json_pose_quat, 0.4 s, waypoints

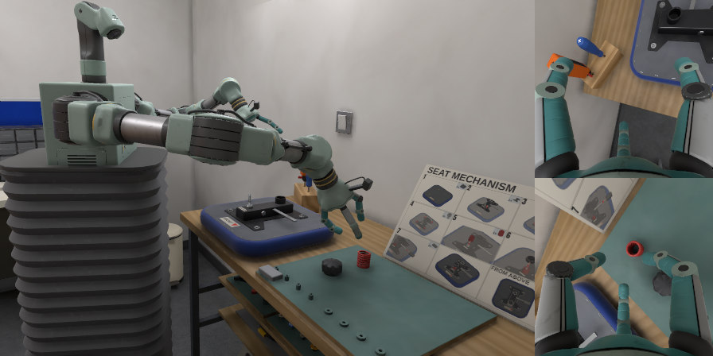R 708 -239 122, 54 11 -84, -72 -45 -53, 60, tips 0 -38 146, 33 19 147, -33 19 146. L 535 305 266, 50 -31 -81, -51 -86 1, 142, tips 0 82 147, 71 -41 147, -71 -41 147. Base. Camera 338 -1137 479, 15 96 -24, 99 -15 3
{"right": {"position": [0.708, -0.239, 0.122], "rotation": [0.193, -0.825, 0.486, -0.212], "gripper": 0.060, "thumb": [0.000, -0.038, 0.146], "index": [0.033, 0.019, 0.147], "middle": [-0.033, 0.019, 0.146]}, "left": {"position": [0.535, 0.305, 0.266], "rotation": [0.087, 0.919, -0.247, 0.296], "gripper": 0.142, "thumb": [0.000, 0.082, 0.147], "index": [0.071, -0.041, 0.147], "middle": [-0.071, -0.041, 0.147]}, "base": [0.000, 0.000, 0.000]}

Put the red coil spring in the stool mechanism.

{"right": {"position": [0.712, -0.261, 0.092], "rotation": [0.210, -0.790, 0.556, -0.153], "gripper": 0.059, "index": [0.033, 0.019, 0.146]}, "left": {"position": [0.536, 0.305, 0.266]}}
